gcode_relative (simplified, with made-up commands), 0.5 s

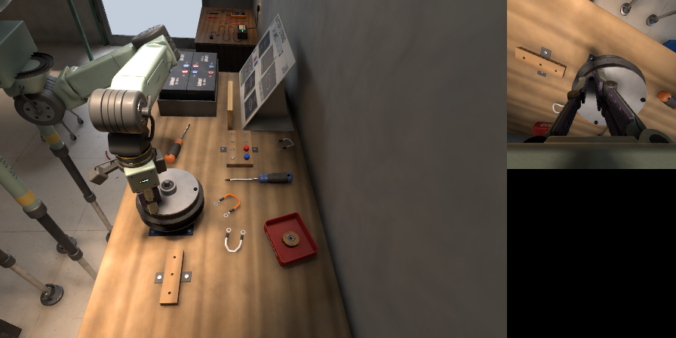R 527 -371 120, 0 0 -100, -29 96 0, 14. Camera 649 -766 636, 18 66 -73, 98 -19 7

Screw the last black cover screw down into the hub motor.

G91 G1 X-5.2 Y4.1 Z-0.1 A-0.1 B0.0 C63.7 S14.1
